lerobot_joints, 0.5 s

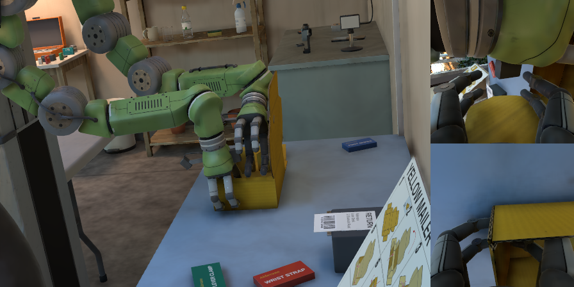R joints -12 -22 54 58 32 -99 -47, 471 -106 13, 14 6 -99, 0 100 6, 24, tips 18 -20 131, 18 20 130, -18 20 130, -18 -20 131. L joints -15 15 16 63 83 -94 -52, 537 -136 131, 2 -84 -55, 4 55 -84, 70, tips 18 43 146, 18 -43 146, -18 -43 145, -18 43 146. Torso joints 765. Base. Camera 766 -1410 594, -22 93 -30, 97 19 -13
{"right_j1.pos": -12.4, "right_j2.pos": -21.9, "right_j3.pos": 54.5, "right_j4.pos": 58.4, "right_j5.pos": 31.8, "right_j6.pos": -99.2, "right_j7.pos": -47.3, "right_grip.pos": 19, "right_thumb_x.pos": 18.3, "right_thumb_y.pos": -19.9, "right_thumb_z.pos": 130.7, "right_index_x.pos": 18.4, "right_index_y.pos": 19.6, "right_index_z.pos": 130.3, "right_middle_x.pos": -18.4, "right_middle_y.pos": 20.0, "right_middle_z.pos": 130.5, "right_ring_x.pos": -18.4, "right_ring_y.pos": -20.0, "right_ring_z.pos": 130.7, "left_j1.pos": -15.3, "left_j2.pos": 14.9, "left_j3.pos": 16.0, "left_j4.pos": 63.1, "left_j5.pos": 83.2, "left_j6.pos": -93.9, "left_j7.pos": -52.3, "left_grip.pos": 55, "left_thumb_x.pos": 18.1, "left_thumb_y.pos": 42.9, "left_thumb_z.pos": 145.7, "left_index_x.pos": 18.4, "left_index_y.pos": -42.7, "left_index_z.pos": 145.6, "left_middle_x.pos": -18.4, "left_middle_y.pos": -43.0, "left_middle_z.pos": 145.2, "left_ring_x.pos": -18.4, "left_ring_y.pos": 42.9, "left_ring_z.pos": 145.5, "t1.pos": 765.2, "forward.pos": 0.0, "left.pos": 0.0, "turn_left.pos": 0.0}

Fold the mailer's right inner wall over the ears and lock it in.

{"right_j1.pos": -12.4, "right_j2.pos": -21.7, "right_j3.pos": 54.3, "right_j4.pos": 58.2, "right_j5.pos": 31.6, "right_j6.pos": -98.9, "right_j7.pos": -47.4, "right_grip.pos": 16, "right_thumb_x.pos": 18.3, "right_thumb_y.pos": -19.0, "right_thumb_z.pos": 130.2, "right_index_x.pos": 18.4, "right_index_y.pos": 17.1, "right_index_z.pos": 130.1, "right_middle_x.pos": -18.4, "right_middle_y.pos": 19.9, "right_middle_z.pos": 130.5, "right_ring_x.pos": -18.4, "right_ring_y.pos": -18.5, "right_ring_z.pos": 130.1, "left_j1.pos": -15.3, "left_j2.pos": 16.2, "left_j3.pos": 13.4, "left_j4.pos": 60.5, "left_j5.pos": 83.5, "left_j6.pos": -89.8, "left_j7.pos": -57.7, "left_grip.pos": 55, "left_thumb_x.pos": 18.1, "left_thumb_y.pos": 43.6, "left_thumb_z.pos": 146.2, "left_index_x.pos": 18.4, "left_index_y.pos": -43.6, "left_index_z.pos": 146.2, "left_middle_x.pos": -18.4, "left_middle_y.pos": -43.6, "left_middle_z.pos": 145.2, "left_ring_x.pos": -18.4, "left_ring_y.pos": 43.5, "left_ring_z.pos": 145.3, "t1.pos": 764.9, "forward.pos": 0.1, "left.pos": 0.0, "turn_left.pos": 0.0}
